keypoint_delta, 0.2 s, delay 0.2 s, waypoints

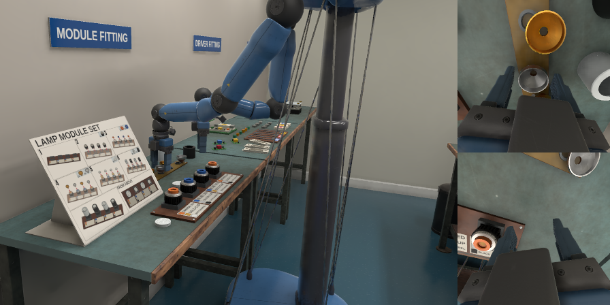R -100 416 1643, 0 100 -1, -19 1 98, 62. L -261 477 1551, 0 100 0, -83 0 56, 62. Base. Camera 1314, 1 25 97, 100 -4 0

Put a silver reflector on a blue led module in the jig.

R501499501498500500498500500 L500499500519501487479501513 B500500500
